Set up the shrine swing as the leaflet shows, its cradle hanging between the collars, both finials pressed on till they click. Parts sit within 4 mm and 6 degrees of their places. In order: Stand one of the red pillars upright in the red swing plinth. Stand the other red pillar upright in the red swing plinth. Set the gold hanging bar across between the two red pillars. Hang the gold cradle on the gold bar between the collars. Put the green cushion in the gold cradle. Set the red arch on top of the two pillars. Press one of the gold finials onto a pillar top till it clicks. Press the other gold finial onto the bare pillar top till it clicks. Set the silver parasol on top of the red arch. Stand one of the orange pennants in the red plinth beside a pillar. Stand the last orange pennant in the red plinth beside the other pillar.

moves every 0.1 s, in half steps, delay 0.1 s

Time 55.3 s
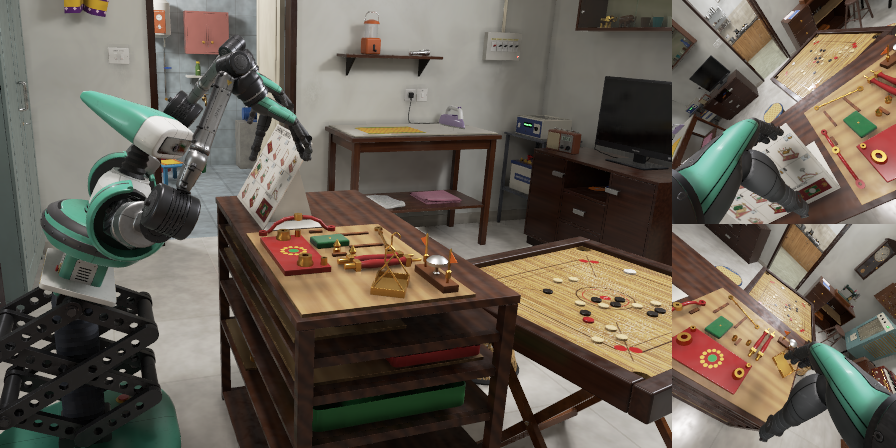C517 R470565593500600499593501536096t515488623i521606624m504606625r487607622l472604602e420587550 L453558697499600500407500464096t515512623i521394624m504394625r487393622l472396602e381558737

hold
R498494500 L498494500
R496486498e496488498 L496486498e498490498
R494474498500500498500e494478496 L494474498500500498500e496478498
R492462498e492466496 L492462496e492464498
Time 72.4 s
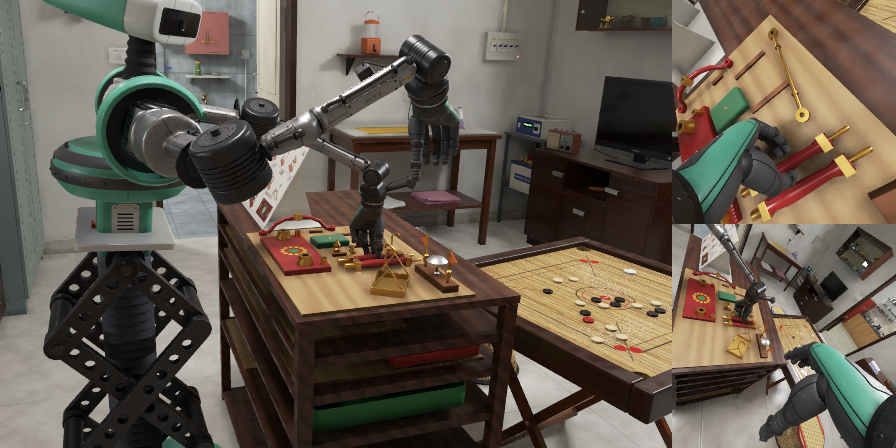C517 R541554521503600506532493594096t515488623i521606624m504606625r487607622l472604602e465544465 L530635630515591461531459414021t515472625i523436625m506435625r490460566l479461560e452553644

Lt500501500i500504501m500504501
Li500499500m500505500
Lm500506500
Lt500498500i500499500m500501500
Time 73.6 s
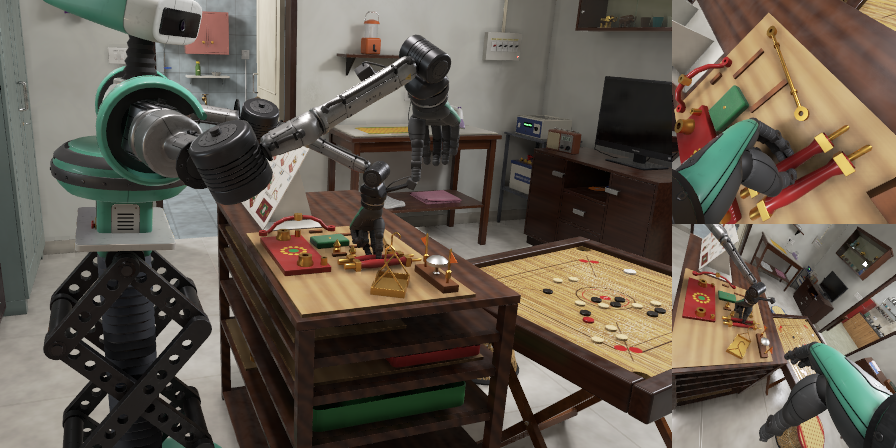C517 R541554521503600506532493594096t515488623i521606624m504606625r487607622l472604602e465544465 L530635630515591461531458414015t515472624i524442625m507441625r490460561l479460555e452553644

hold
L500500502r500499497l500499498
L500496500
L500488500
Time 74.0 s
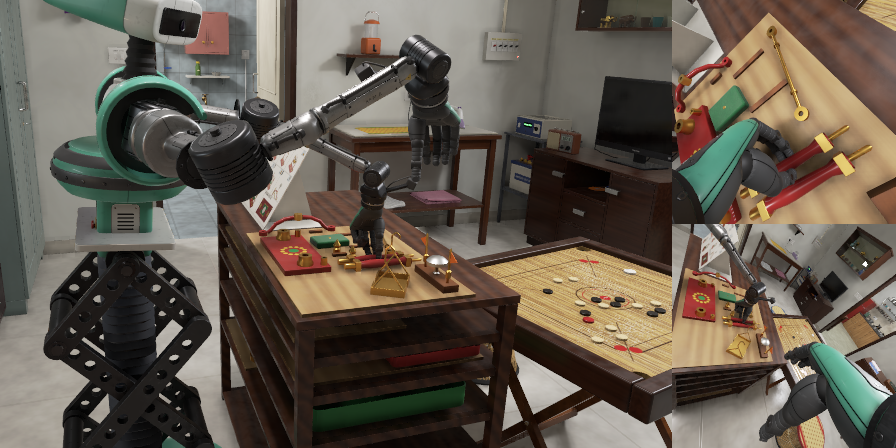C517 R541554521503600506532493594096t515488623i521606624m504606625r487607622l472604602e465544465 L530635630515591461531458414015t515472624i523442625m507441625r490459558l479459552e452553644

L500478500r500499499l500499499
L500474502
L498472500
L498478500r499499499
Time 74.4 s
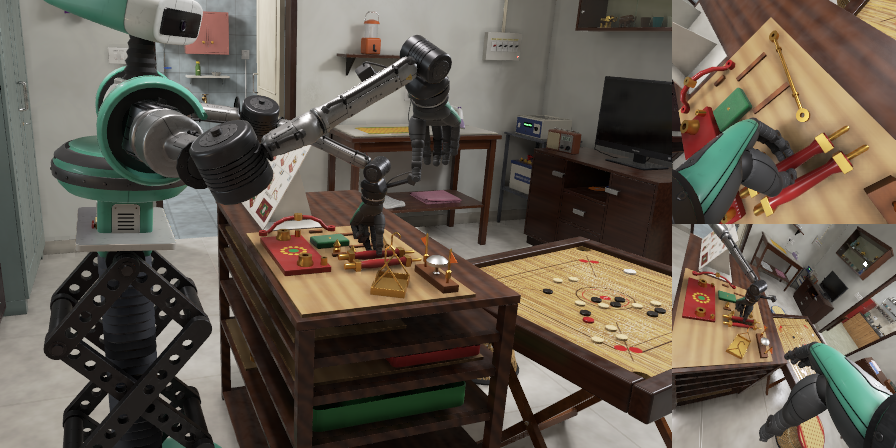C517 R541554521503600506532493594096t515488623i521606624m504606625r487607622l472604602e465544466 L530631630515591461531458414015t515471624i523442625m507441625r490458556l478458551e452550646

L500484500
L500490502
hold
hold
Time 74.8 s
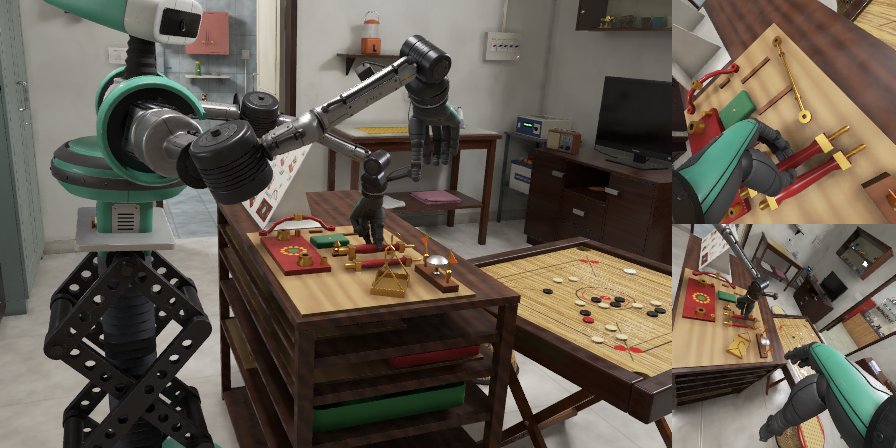C517 R541554521503600506532493594096t515488623i521606624m504606625r487607622l472604602e465544465 L530628630515591461531458414015t515471624i523442625m507441625r490457556l478458551e451549647

hold
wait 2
L504490502498502498500
L510480506496506494500
L520464512494510488500
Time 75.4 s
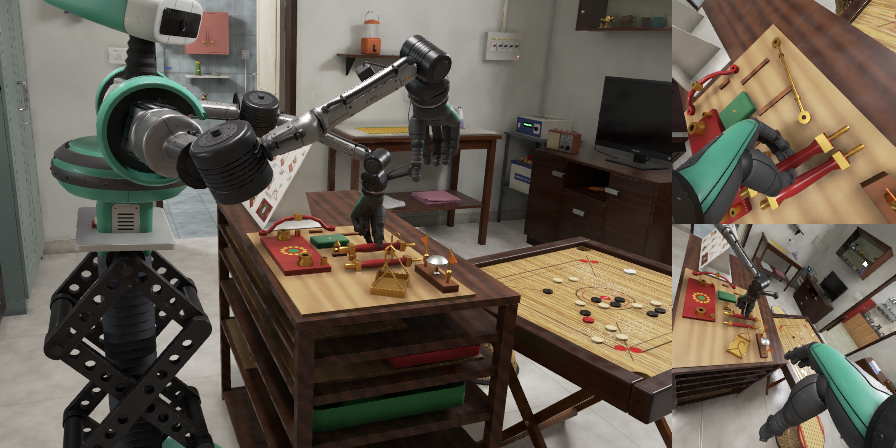C517 R541554521503600506532493594096t515488623i521606624m504606625r487607622l472604602e465544465 L531626630515590459528456414015t515471624i523442625m507441625r490457556l478458551e451548648

L530448518490512482500
L534438522488516478500
L532436522486518476500
L522446516486520474500
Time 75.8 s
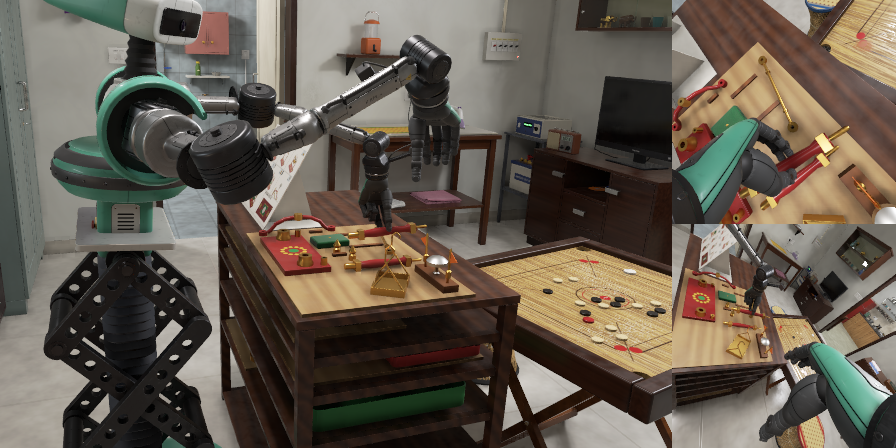C517 R541554521503600506532493594096t515488623i521606624m504606625r487607622l472604602e465544465 L538613634524583450511446416015t515471624i523442625m507441625r490457556l478458551e448542657

L512458510486520474500
L500468506486520472500
L492476502486520472500
L488480500486520472500
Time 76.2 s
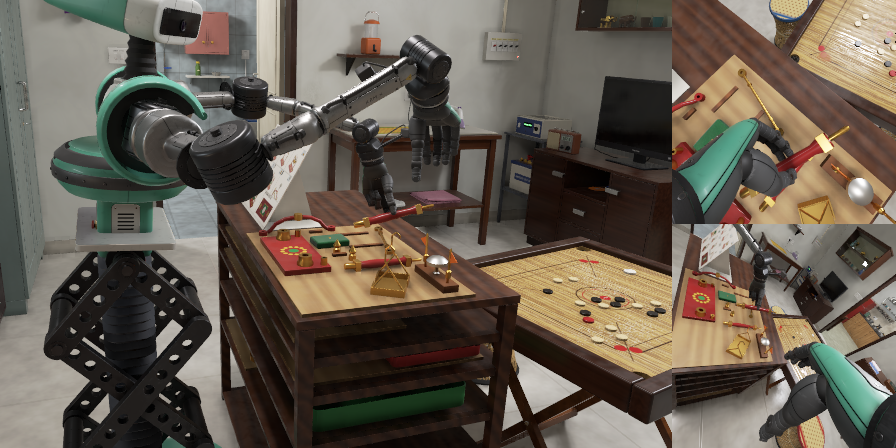C517 R541554521503600507532493594096t515488623i521606624m504606625r487607622l472604602e465544465 L539605635531572438487439422015t515471624i523442625m507441625r490457556l478458551e440540670

L486482500486520474500
L486482498486522474500
L488482498488522472500
L488484498488520472500
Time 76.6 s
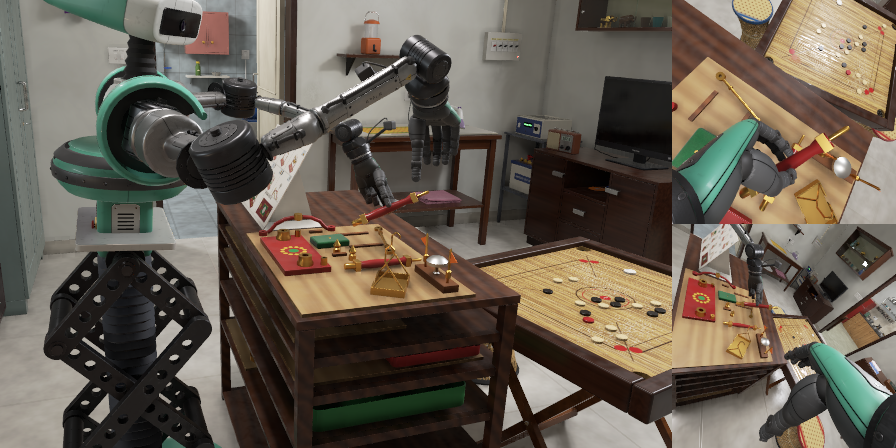C517 R541554521503600507532493594096t515488623i521606624m504606625r487607622l472604602e465544465 L536601634534559427463437432015t515471624i523442625m507441625r490457556l478458551e431542680

L488482498486520474500
L488484498486522474500
L490482498486522472500i499509497m499507498r500499500
L490482498486520472500
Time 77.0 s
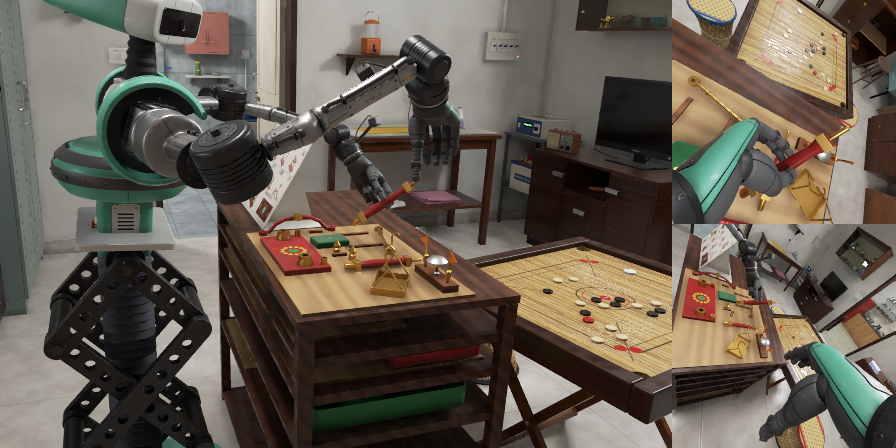C517 R541554521503600506532493594096t515488623i521606624m504606625r487607622l472604602e465544465 L534597633532545416440441446015t515471624i523442625m507441625r490457556l478458551e424548686

L488482498486520474500
L488482496486522474500
L488482496486522472500
L486484496486520472500
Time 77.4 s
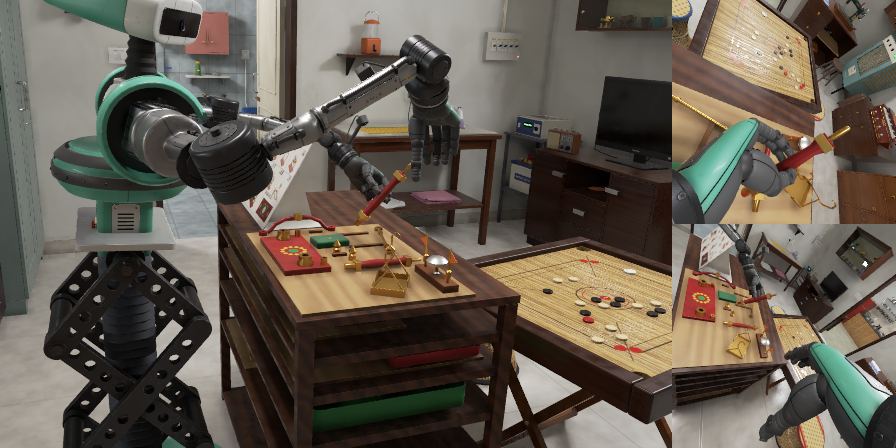C517 R541554521503600506532493594096t515488623i521606624m504606625r487607622l472604602e465544465 L531592632526530408422450462015t515471624i524442625m506440626r490457556l478458551e418557689

L478488492488520472500
L462498486488520472500
L446506480488520474500
L430514474488518474500
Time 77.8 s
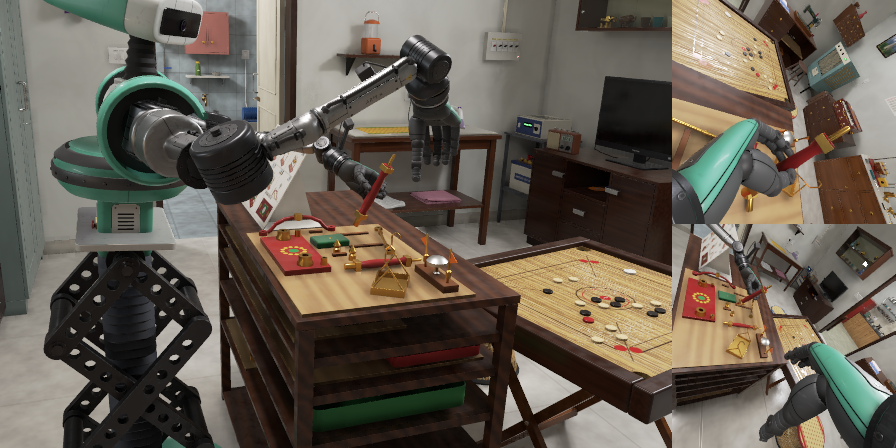C517 R541554521503600506532493594096t515488623i521606624m504606625r487607622l472604602e465544465 L524591630517518403409464477015t515471624i524442625m506440626r490457556l478458551e410569689

L420518468488518474500e438554500
L416522466488518476500
L416522466488518476500
L414524466488518474500
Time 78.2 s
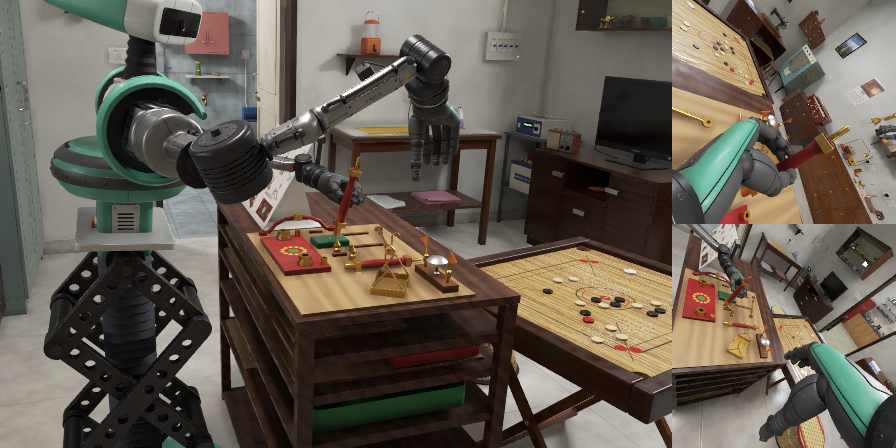C517 R541554521503600507532493594096t515488623i521606624m504606625r487607622l472604602e465544465 L506595623507507401402480491015t515471624i524442625m506440626r490457556l478458551e397580689

L416522468488518474500
L426520470490518478500e450552470
L436516474492516480500e458548466
L454512480492510486500e468536472
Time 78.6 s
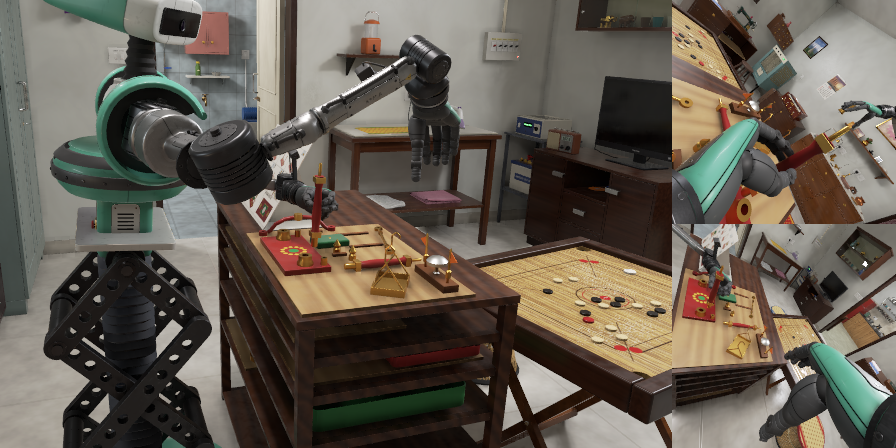C517 R541554521503600506532493594096t515488623i521606624m504606625r487607622l472604602e465544465 L489599616496500400400497504015t515471624i524442625m506440626r490457556l478458551e385591683

L472508488494506492500e480522480
L486504494498504496500e492512488
hold
hold
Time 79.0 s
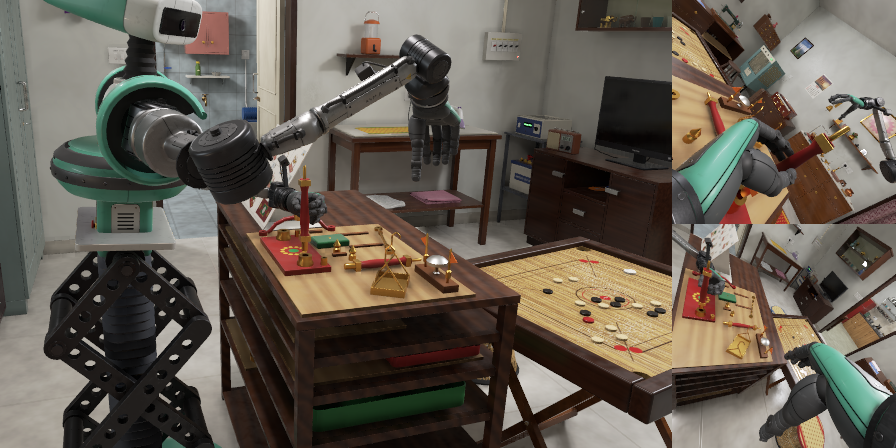C517 R541554521503600506532493594096t515488623i521606624m504606625r487607622l472604602e465544465 L485600615493499400400501507015t515471624i524442625m506440626r490457556l478458551e382594680

L502500500
hold
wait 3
L500500498
L500500498502500502500
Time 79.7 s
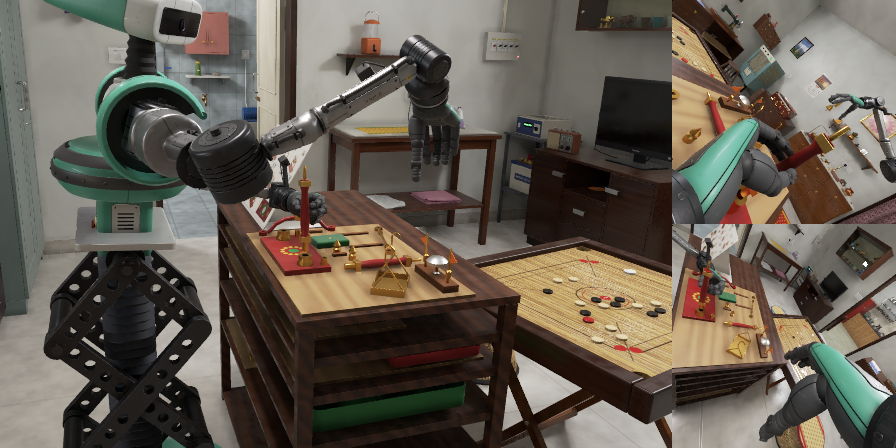C517 R541554521503600506532493594096t515488623i521606624m504606625r487607622l472604602e465544465 L485601615493499400400501507015t515471624i524442625m506440626r490457556l478458551e383594680

L502502498
L502502496502500502500
L502504496502500502500t503483495i498510496m500508496
L502504496502500502500
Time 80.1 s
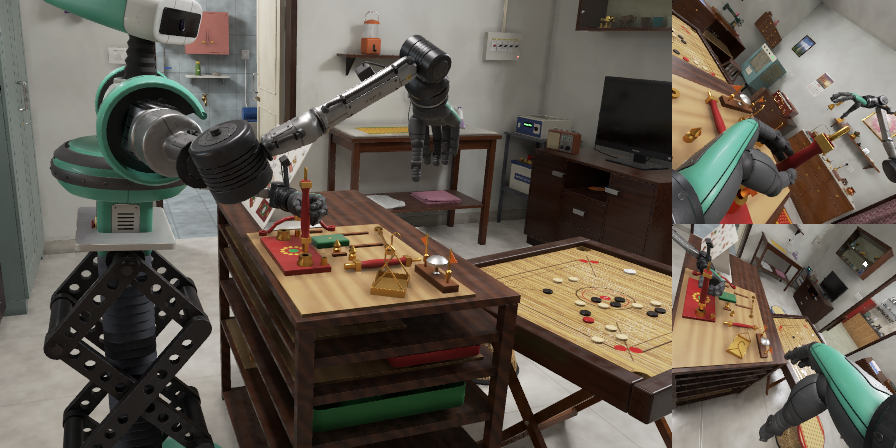C517 R541554521503600506532493594096t515488623i521606624m504606625r487607622l472604602e465544465 L486601614493500400400499507015t515471624i524442625m506441626r490457556l478458551e383594680

L502504496502500502500
L502504498
L500506498502500500500
L500510498
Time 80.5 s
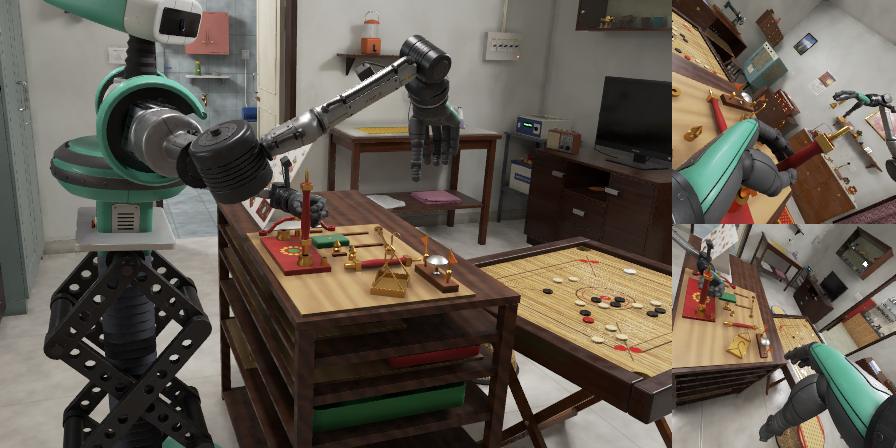C517 R541554521503600506532493594096t515488623i521606624m504606625r487607622l472604602e465544465 L486603613493501400400498507015t515472624i524443625m507441625r490457556l478458551e384594680

L500514500
L500516500
L500518500
L500518500
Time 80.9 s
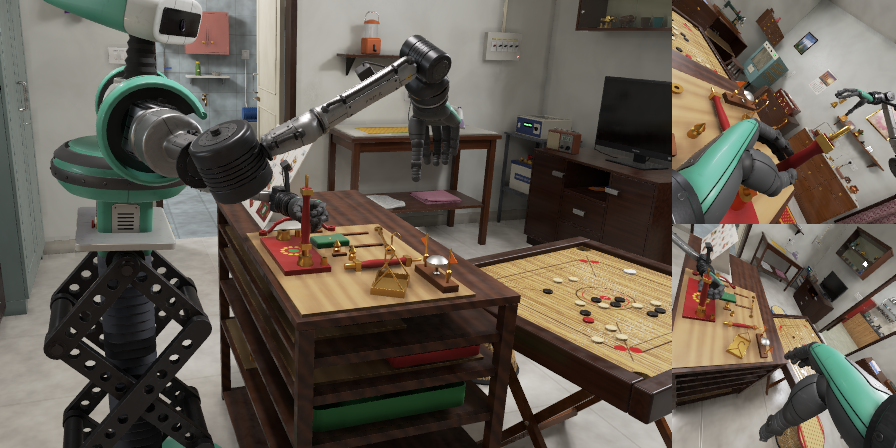C517 R541554521503600506532493594096t515488623i521606624m504606625r487607622l472604602e465544465 L486606613493501400400498507015t515472624i524443625m507441625r490457556l478458551e384595679

L500516500
L500512500
L500508500
hold
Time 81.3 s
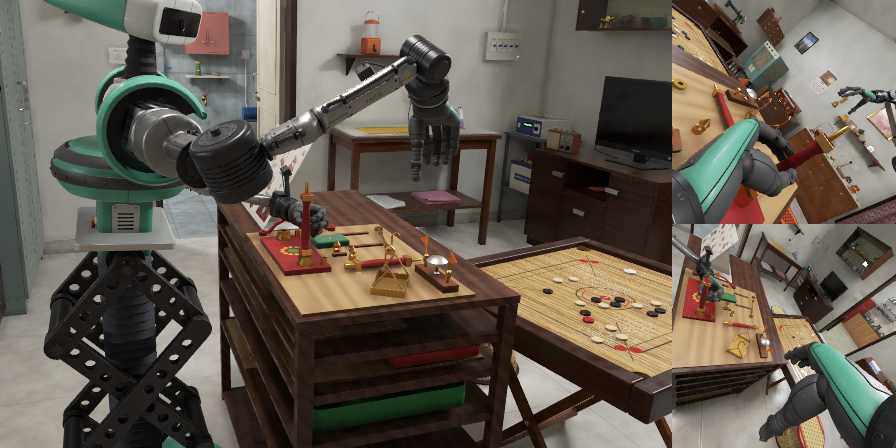C517 R541554521503600506532493594096t515488623i521606624m504606625r487607622l472604602e465544465 L486609613493501400400498507015t515472624i524443625m507441625r490457556l478458551e384597677

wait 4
Lt501491498i499505498m499503499
Lt499500500i500501500m500501500
Lt500501500i500499500m500499500
Lt500501500i500498500m500498500
Lt500501500i500497500m500497500
Lt500502500i500497500m500497500
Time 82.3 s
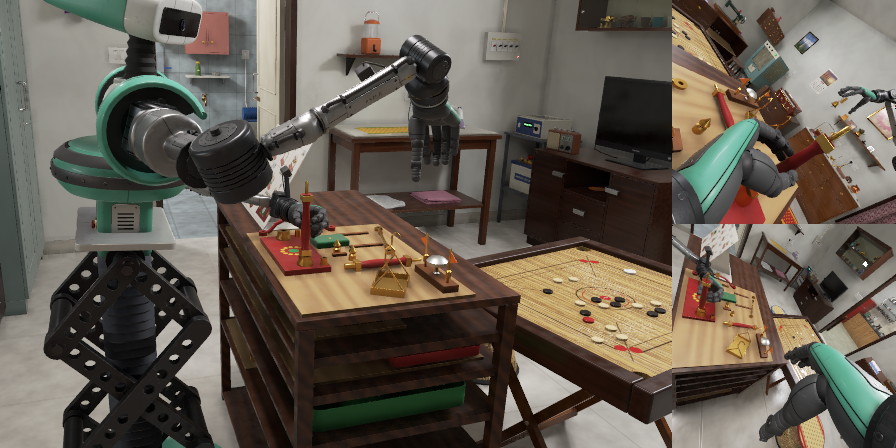C517 R541554521503600506532493594096t515488623i521606624m504606625r487607622l472604602e465544465 L486609613493502400400498507020t515474625i524440625m507439626r490457556l478458551e384597678

Lt500505500i500492500m500493500r500502503l501502502
Lt500502500r500501503l501502503
Lt500499500r500502507l501502506
Ll500501505
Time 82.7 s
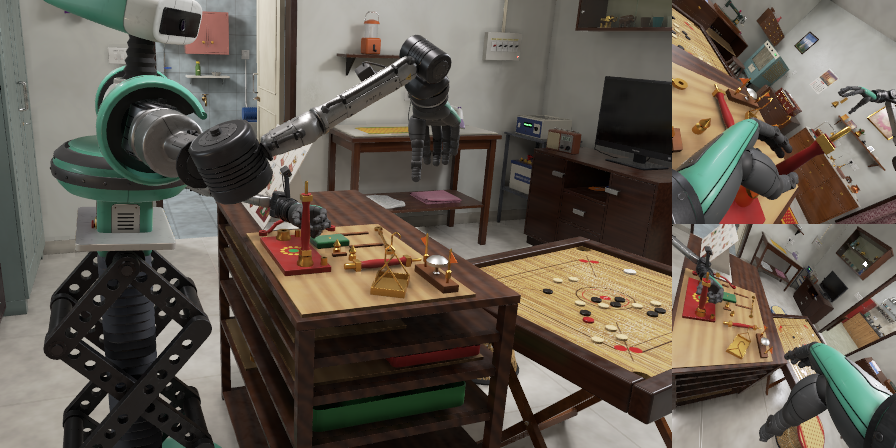C517 R541554521503600506532493594096t515488623i521606624m504606625r487607622l472604602e465544465 L486609613493502400400498507029t515477625i524433625m507432626r490458560l479460554e384597677

L500500502i499499500r500500504l500501503
L500500508r500500502l500500502
L500500518r500500502
L502498530l501500502
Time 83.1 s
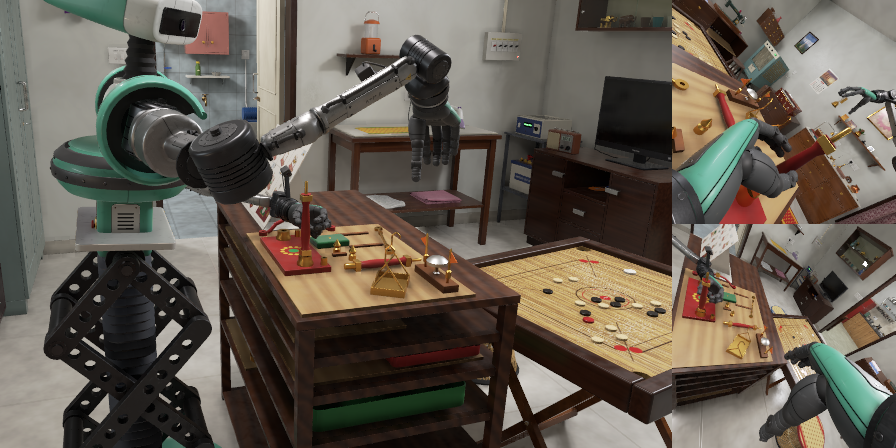C517 R541554521503600506532493594096t515488623i521606624m504606625r487607622l472604602e465544465 L486609615493502400400498507028t515475625i523432625m507432626r490459564l478461558e384596678

L504498538
L504498542r500501501
L502500538
L502500530
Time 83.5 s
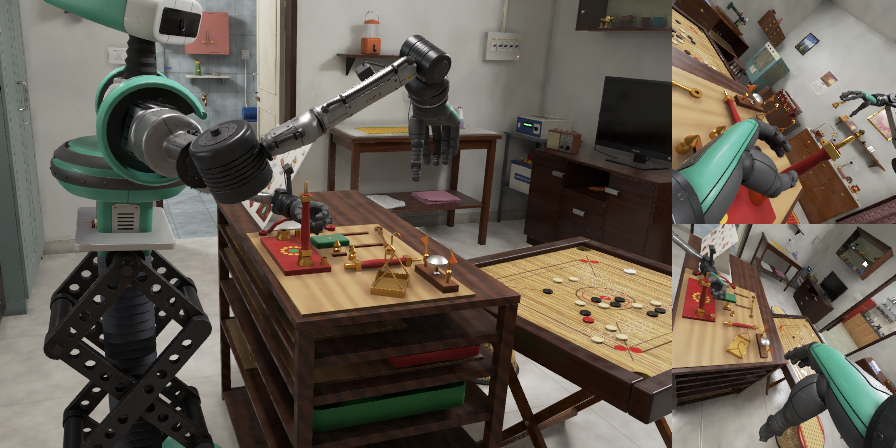C517 R541554521503600506532493594096t515488623i521606624m504606625r487607622l472604602e465544465 L487609623493502400400498507028t515475625i523432625m507432626r490460566l479461560e384595679

L500500518
hold
hold
hold
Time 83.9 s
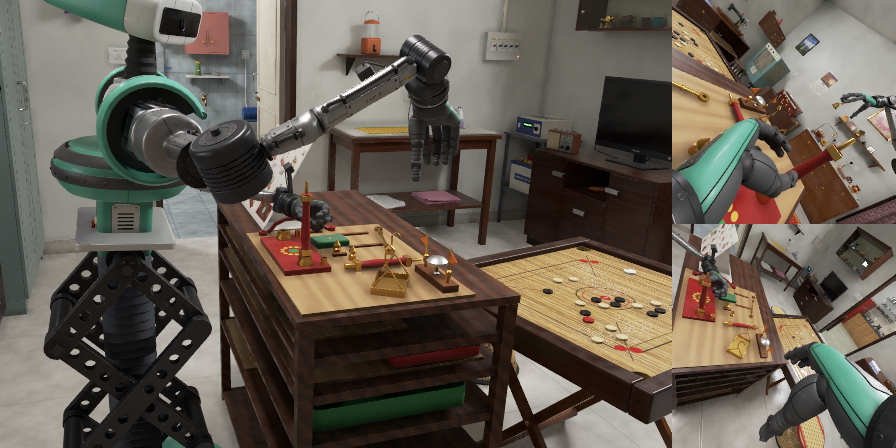C517 R541554521503600506532493594096t515488623i521606624m504606625r487607622l472604602e465544465 L487609626493502400400498507028t515475625i523432625m507432626r490460566l479461560e384595679

hold
hold
hold
Ri501500500r500494501l500499500
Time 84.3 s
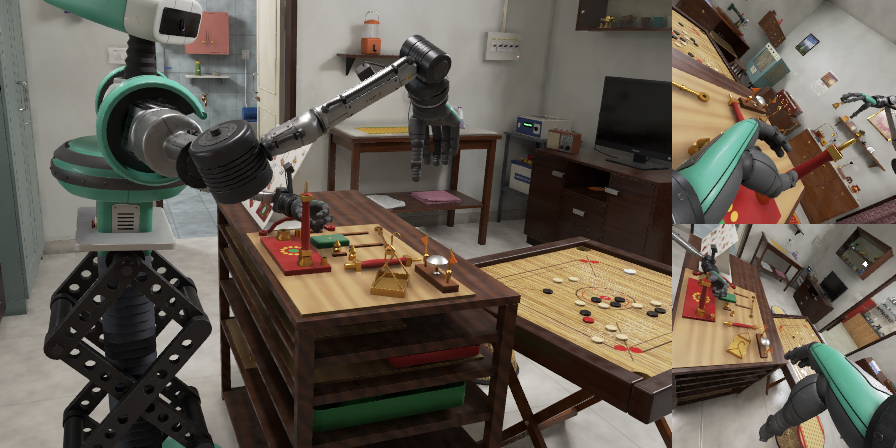C517 R541554521503600506532493594096t515488623i521606624m504606625r487607622l472604602e465544465 L487609626493502400400498507028t515475625i523432625m507432626r490460566l479461560e384595679

Ri502500500m501500500r500467498l502482507
Rm502500500r502438474l505451500
Ri502500500r502444453l507437475
Rr503468451l505455455
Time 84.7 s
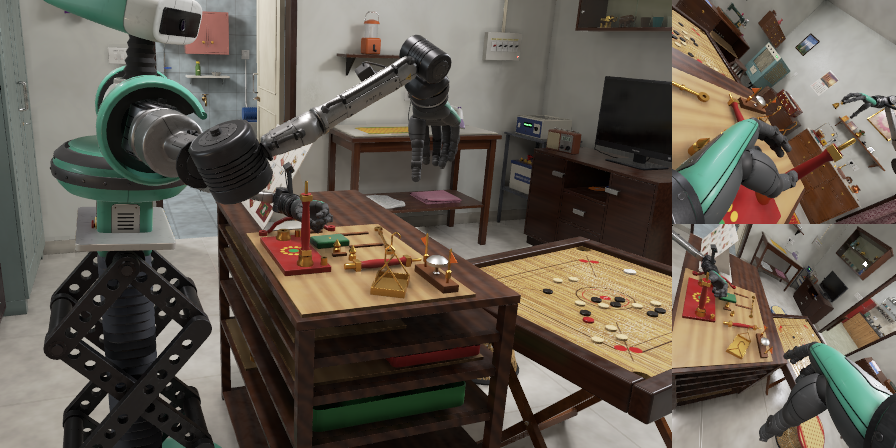C517 R541554521503600506532493594096t515488623i523605624m506606625r489547598l476556603e465544465 L487609626493502400400498507028t515475625i523432625m507432626r490460566l479461560e384595679

Rr502493471l503483458
Rr500499490l500499479
Rl501500496
Rr500500496l501501497
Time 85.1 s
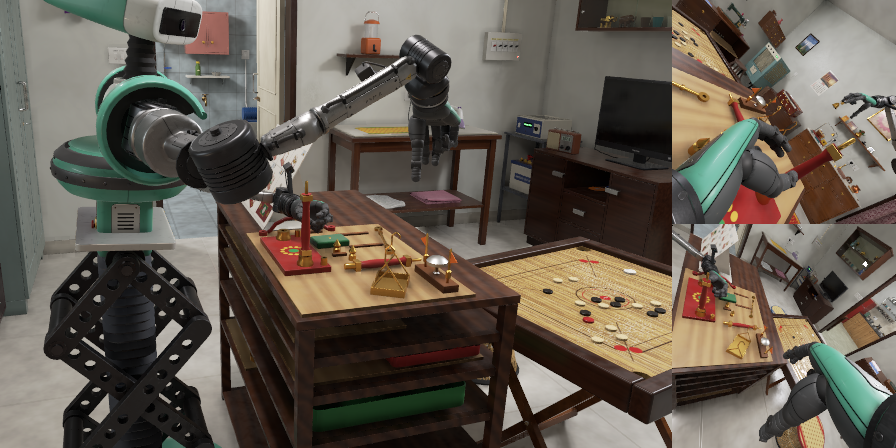C517 R541554521503600506532493594096t515488623i524605624m506606625r490540570l479538562e465544465 L487609626493502400400498507028t515475625i523432625m507432626r490460566l479461560e384595679

Rr500500498l501500498
R496500504498498500500t500505501i500492501m500495500r500501497l500501498 L500498502502500500500
R488500512498496500500t500510501i500486501m500489500 L500492508506502498500e502488514
R480506530496492498500t500511501i500486501m500488500 L496486516510502496500e500478520
R470514550492486498500t500513500i500489500m500488500 L494478526516504494500
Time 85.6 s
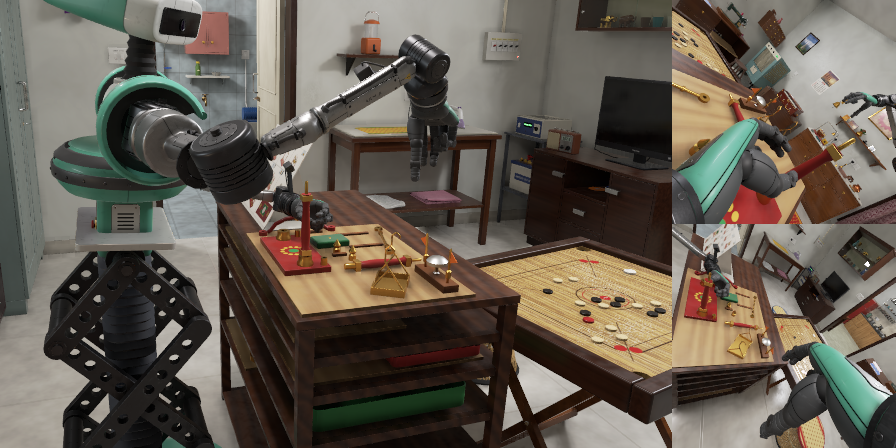C517 R539555522503600505530494595087t515495624i524594626m506599625r490540566l479539560e465544465 L487608627492505400400499508028t515475625i523432625m507432626r490460566l479461560e384592682

R468524568492484498500t500512500i500489500m500488500 L492470536524506492500
R472536582492484498500t500513500i500489500m500488500 L492464544530506490500
R480546592494486498500t500513500i500489500m500488500 L490460546532506488500
R488552596496486500500t500512500i500489500m501488500 L490458548534508488500
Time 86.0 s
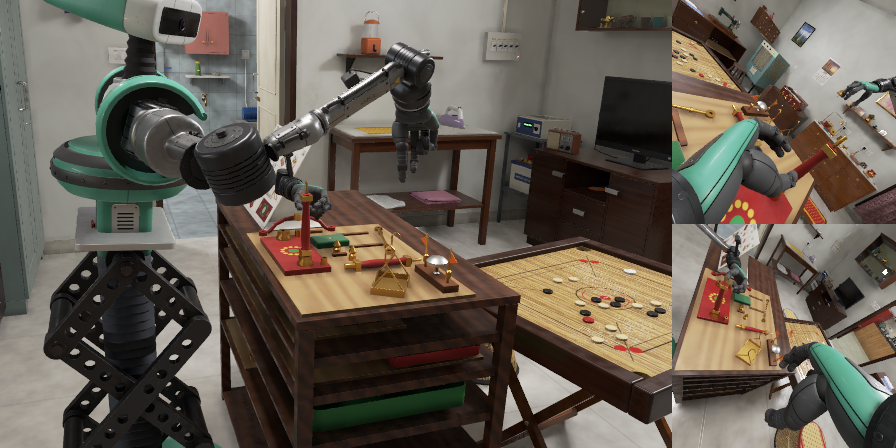C517 R533561538504600499519500598058t515510624i524581626m506584625r490541566l479539560e469546469 L485602635490524403401504512028t515475625i523432625m507432626r490460566l479461560e383584688

R492554596496488500500t500510500i500495500m501489500 L490458548534508488500
R494554596496488498500t500502500i500495500m500495500 L490456550532506488500
R492554596496488498500t500502500m500497500 L488452554532506488500
R492554596496488498500t500500499e538520552 L484448560534508490500
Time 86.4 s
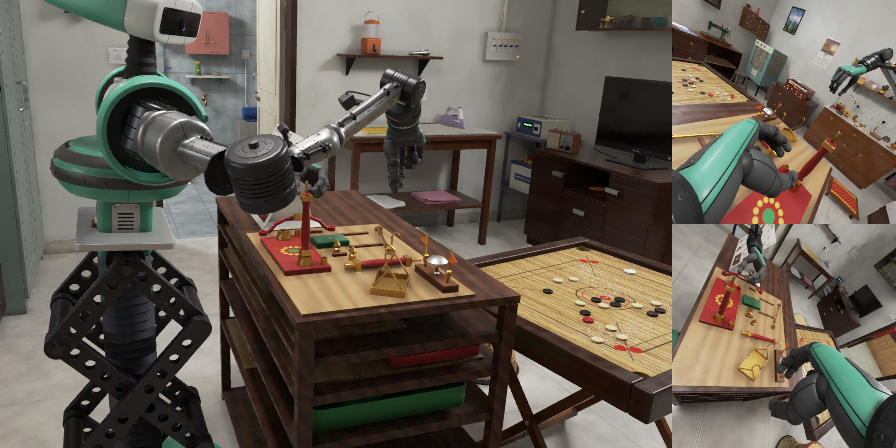C517 R532573558505600496510503599038t515519624i524572626m506573625r490541566l479539560e478552479 L483594646488547413402509518028t515475625i523432625m507432626r490460566l479461560e381574694

R492554596496490498500t500510499i499495499m500494499r500500498l500500499 L484444566534508490500
R494554594496490498500t500502500i500500499m500499500r500499500l501500500 L484442570532506488500
R494554594498488498500t500507499i500497499m500496499r500500499l500500499 L484440572532506488500
R492554596498488498500t500497500i500503500m500502500r500500501l500500501 L482442572534508488500
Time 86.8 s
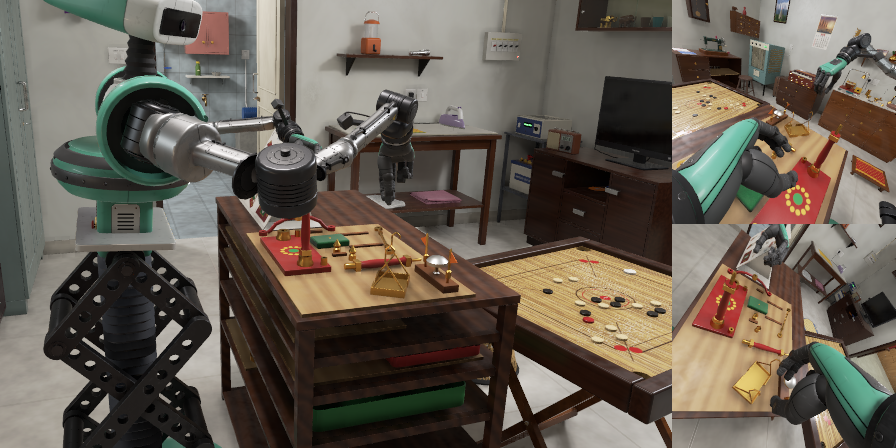C517 R530585579506600493502507600030t515524624i523569625m506569625r490540566l479539559e486557492 L479583661489569428404512525028t515475625i523432625m507432626r490460566l479461560e379565697

R492556596496488498500t500498501 L482440572534508488500e498460510
R492556594496490498500 L482442572532508488500
R494556592498488498500 L482442572532506488500
R496558590498486500500 L482446570532506490500
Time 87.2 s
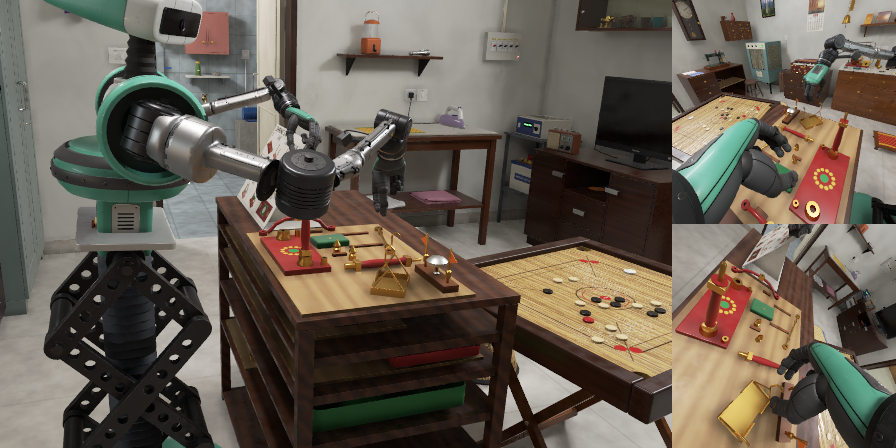C517 R528597599507599491493509599034t515522625i523571625m506571625r490540566l478539560e491562510 L476571677493585448407513534028t515475625i523432625m507432626r490460566l479461560e379557699

R502564582500484500500e506516580 L482448568534506490500
R512572568504482504500 L484454564534508488500
R522576552508478506500 L484460562532508488500
R528578536510476508500 L484464562532506490500
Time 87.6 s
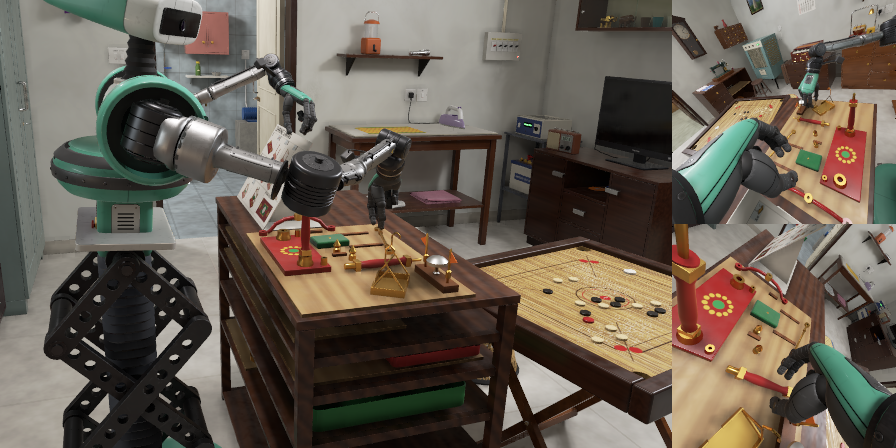C517 R529611616506600493480508598034t515523625i523571625m506571625r490540566l478539560e491566528 L472560693499596471410512541028t515475625i523432625m507432626r490460566l479461560e380553700

R526566524510480508500 L486468558530506490500
R518548514508486506500 L488472550528506490500
R510526508506492502500 L488478540522504492500
L492486526516502494500
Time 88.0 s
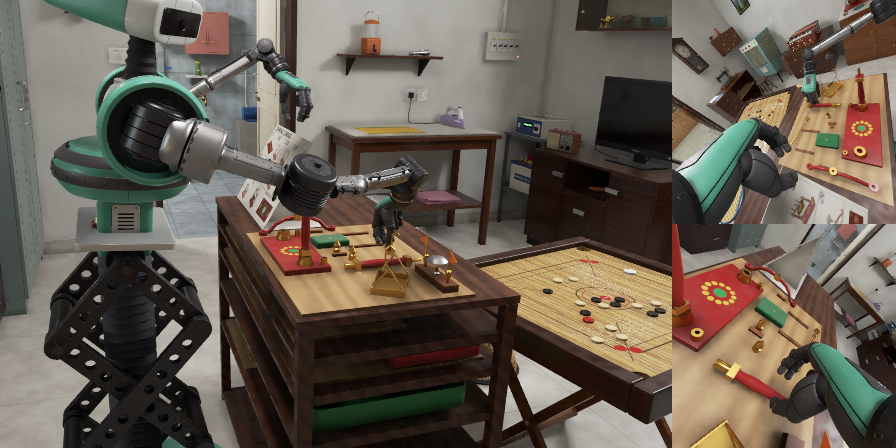C517 R534624621501600499467501594034t515523625i523571625m506571625r490540566l478539560e488568540 L470554706506599492412509547028t515475625i523432625m507432626r490460566l479461560e380551700

R502500500 L496492514508502498500
R502498498500500500500 L498496504504502500500
hold
L500500500
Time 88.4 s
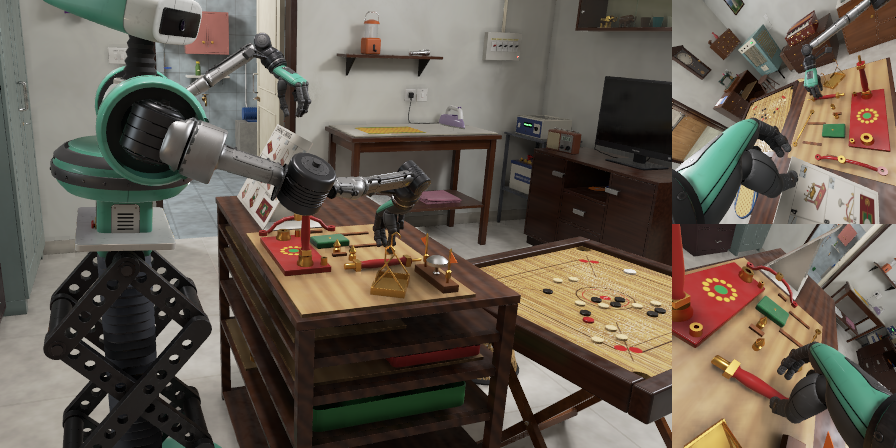C517 R534625622501600500466500594034t515523625i523571625m506571625r490540566l478539560e488568541 L469553709507600497413508549028t515475625i523432625m507432626r490460566l479461560e380550700

hold
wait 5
L500498498
hold
hold
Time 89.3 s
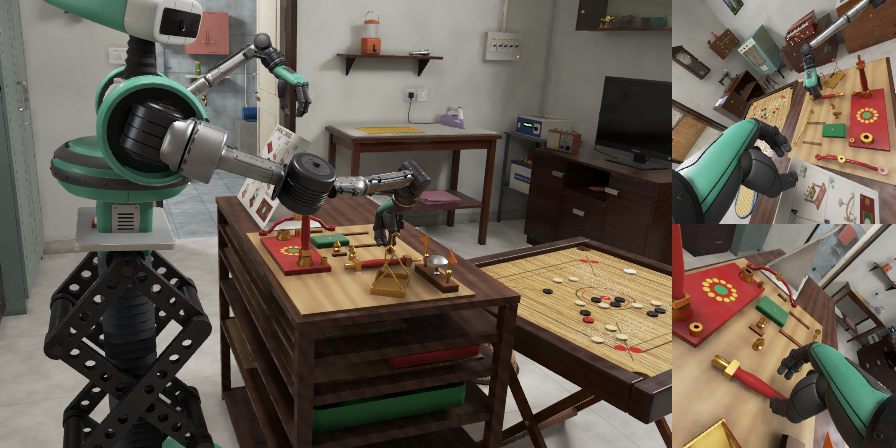C517 R534625622501600500466500594034t515523625i523571625m506571625r490540566l478539560e488568540 L469553708507600497413508548028t515475625i523432625m507432626r490460566l479461560e380550700

hold
R498506500 L500500500
R498512500
R498520500
R498528500
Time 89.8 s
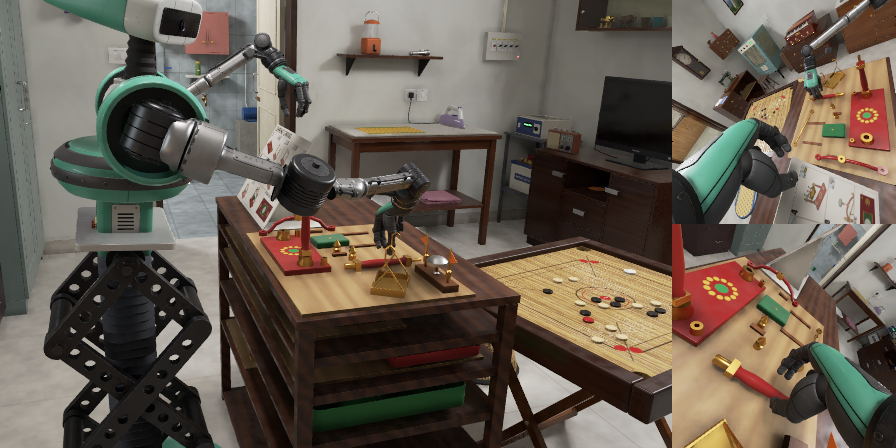C517 R534627622501600500466500594034t515523625i523571625m506571625r490540566l478539560e488569541 L469553709507600497413508548028t515475625i523432625m507432626r490460566l479461560e380550700

R496534500
R496534498500500502500
R498528500
R500520500
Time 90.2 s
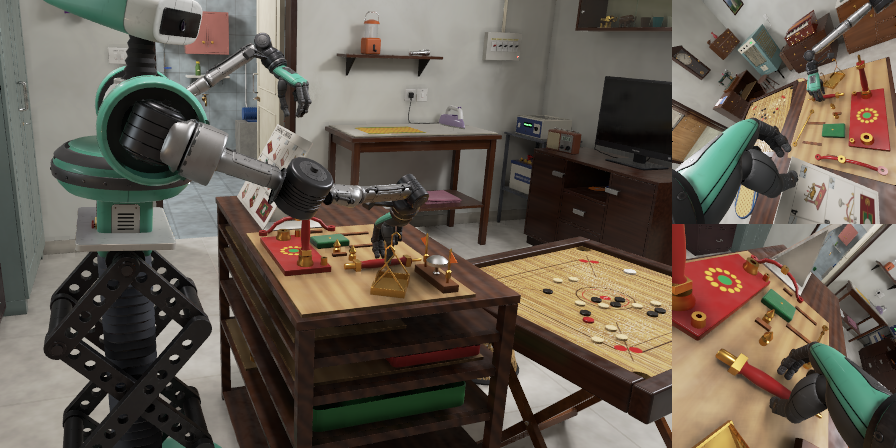C517 R533634622500600500466500594034t515523625i523571625m506571625r490540566l478539560e486571543 L469553708507600497413508548028t515475625i523432625m507432626r490460566l479461560e380550700

R500514500
R498508500
hold
R500500498
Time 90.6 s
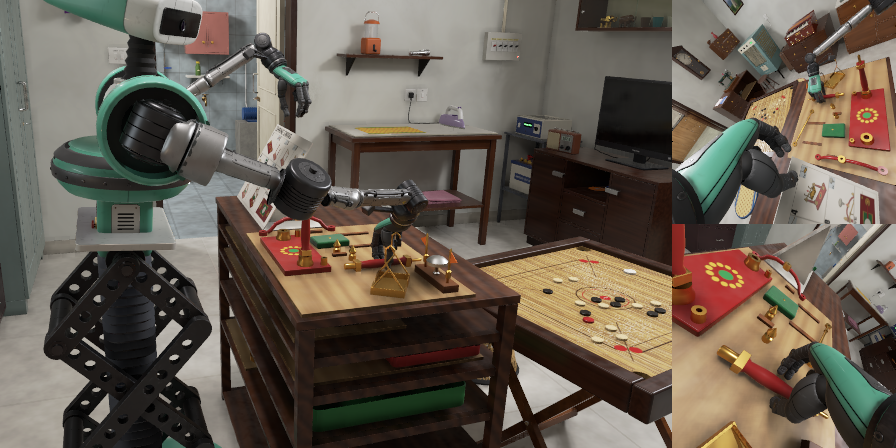C517 R533636622500600500466500594034t515523625i523571625m506571625r490540566l478539560e485572544 L469553709507600497413508548028t515475625i523432625m507432626r490460566l479461560e380550700

hold
Rt500507499i500497500m500496500
hold
Rt500506500i500496501m500496501
